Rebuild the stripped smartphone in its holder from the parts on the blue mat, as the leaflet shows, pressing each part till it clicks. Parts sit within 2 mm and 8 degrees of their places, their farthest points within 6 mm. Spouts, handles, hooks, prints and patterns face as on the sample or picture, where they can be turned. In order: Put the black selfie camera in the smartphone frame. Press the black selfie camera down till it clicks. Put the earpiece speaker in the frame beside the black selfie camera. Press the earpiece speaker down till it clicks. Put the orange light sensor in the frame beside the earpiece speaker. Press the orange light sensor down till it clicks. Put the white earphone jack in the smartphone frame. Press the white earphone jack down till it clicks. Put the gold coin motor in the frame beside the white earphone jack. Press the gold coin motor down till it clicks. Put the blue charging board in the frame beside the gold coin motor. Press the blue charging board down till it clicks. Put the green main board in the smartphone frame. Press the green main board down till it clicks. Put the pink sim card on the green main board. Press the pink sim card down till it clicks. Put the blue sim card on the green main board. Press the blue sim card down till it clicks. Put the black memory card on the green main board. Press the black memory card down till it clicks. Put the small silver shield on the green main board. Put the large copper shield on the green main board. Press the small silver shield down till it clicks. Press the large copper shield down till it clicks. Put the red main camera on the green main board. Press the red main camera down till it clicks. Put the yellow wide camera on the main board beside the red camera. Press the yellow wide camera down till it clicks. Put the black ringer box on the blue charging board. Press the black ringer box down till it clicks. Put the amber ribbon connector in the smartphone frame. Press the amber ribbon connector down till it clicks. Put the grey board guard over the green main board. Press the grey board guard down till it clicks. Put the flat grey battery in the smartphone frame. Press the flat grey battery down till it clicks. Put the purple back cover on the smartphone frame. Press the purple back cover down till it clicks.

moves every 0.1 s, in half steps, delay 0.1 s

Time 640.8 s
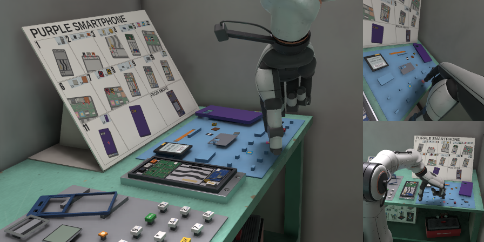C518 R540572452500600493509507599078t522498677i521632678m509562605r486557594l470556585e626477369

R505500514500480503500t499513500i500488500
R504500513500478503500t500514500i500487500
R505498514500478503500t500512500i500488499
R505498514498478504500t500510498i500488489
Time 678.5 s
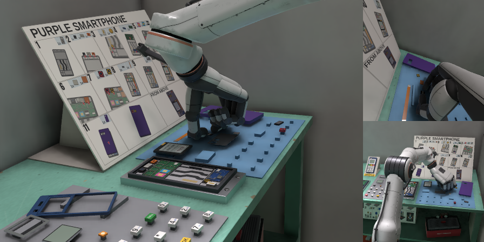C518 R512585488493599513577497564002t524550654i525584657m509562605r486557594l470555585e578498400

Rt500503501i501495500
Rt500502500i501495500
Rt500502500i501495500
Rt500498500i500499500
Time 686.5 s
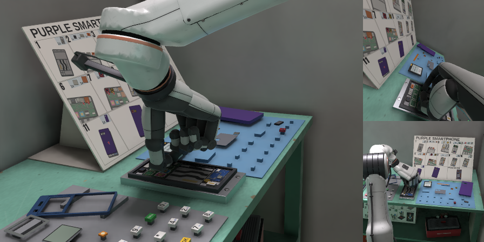C518 R491579433490599510556497582000t524557654i526583656m509561600r486558589l470557580e581490378

R501486501
hold
hold
hold
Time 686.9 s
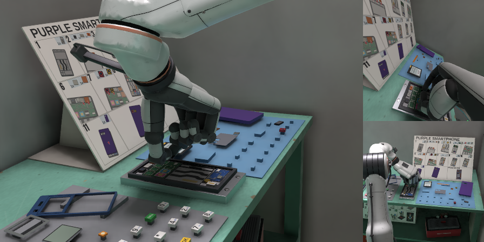C518 R491577433490599510556497583000t524557654i526583656m509561600r486558589l470557580e581490378

hold
hold
R508488503
R520480512501498501500
R542478532500496503500
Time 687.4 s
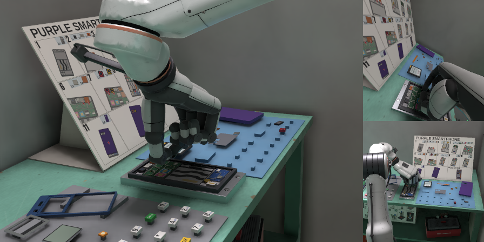C518 R491575434490599510556497583000t524557654i526583656m509561600r486557589l470557580e583488377

R564482550500494503500
R578488561501492504500
R582496565503492503500
R579506563503492503500
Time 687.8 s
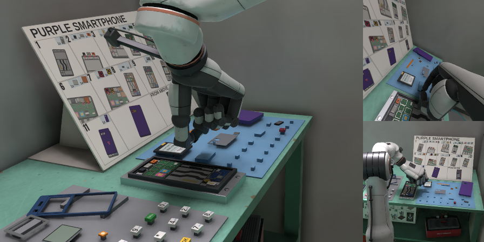C518 R503572443487599510552498585000t524557654i526583656m509561600r486557589l470557580e594483378

R574516557503492503500
R556526544503494503500
R536534529
R519532515501498499500
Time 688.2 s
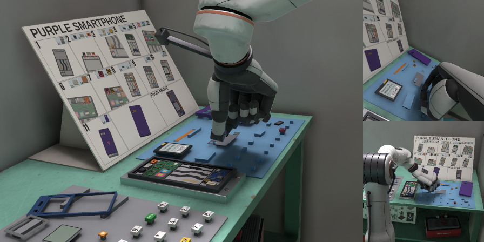C518 R519577456484598510547499588000t524557654i526583656m509561600r486557588l470557580e606480378

R507522504
R503508500
R501502499
hold
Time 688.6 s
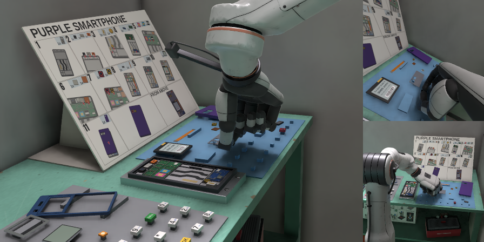C518 R520581457484598510546498589000t524557654i526583656m509561600r486557588l470557580e606480379

hold
hold
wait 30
R501504501t500502499i500498499
R500508500t500503499
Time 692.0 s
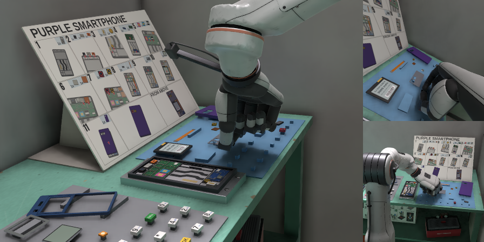C518 R520581457485598511546498589000t524557654i526583656m509561600r486557588l470557580e606480379

R500514500
R500514500r500500501
R503512500
R503508500
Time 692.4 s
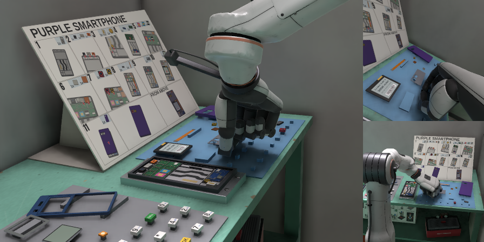C518 R520584457485598510546498589000t524557654i526582656m509561600r486557589l470557580e604480379

hold
hold
Rt500501500i500499500
Rt500499500i500501500
Rt500498500i500502500
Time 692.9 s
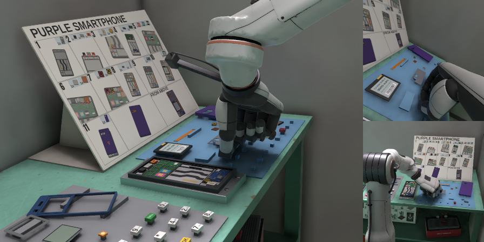C518 R520585458485598510546498589000t524557654i526582656m509561600r486557589l470557580e604480379

Rt500497500i500503500
Rt500497500i499503500
Rt500497500i499503500
hold
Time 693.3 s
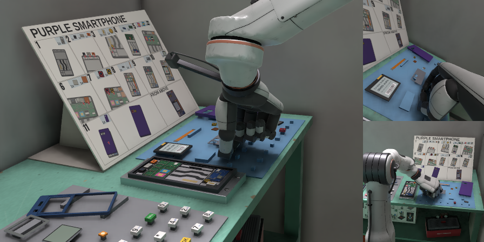C518 R520585458485598510546498589000t524554654i525586656m509561600r486557589l470557580e604480379

Ri500502500
hold
hold
hold
